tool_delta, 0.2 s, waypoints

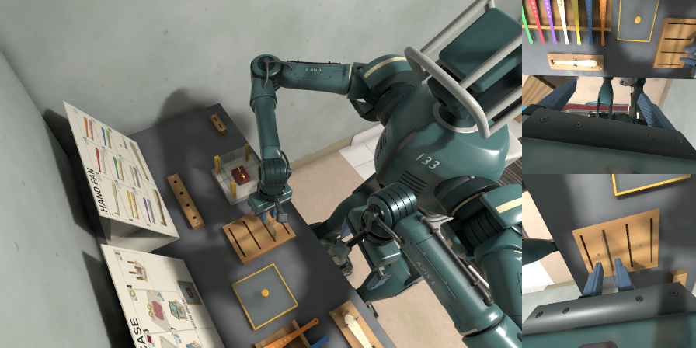R 54 898 511, -1 100 0, -86 -1 -50, 22. L 231 698 302, 0 100 0, -32 0 95, 110. Base. Camera 1768, 3 81 59, 100 -4 0

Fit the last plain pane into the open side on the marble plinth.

R500500520500501501499 L500501500 B500500500
